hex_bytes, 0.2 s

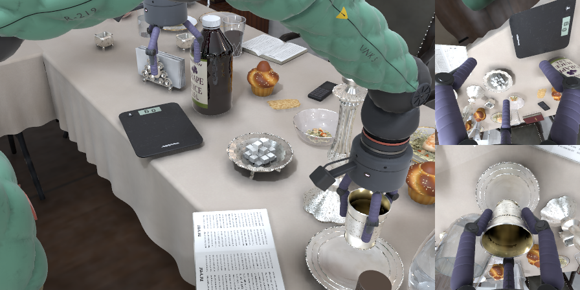R 234 512 521, 1 100 0, -78 0 63, 59. L -100 394 855, 0 100 0, -59 0 81, 102. Camera 646, 0 57 82, 100 0 0

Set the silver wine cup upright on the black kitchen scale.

8168A880280080080083083D8777FA800800800000
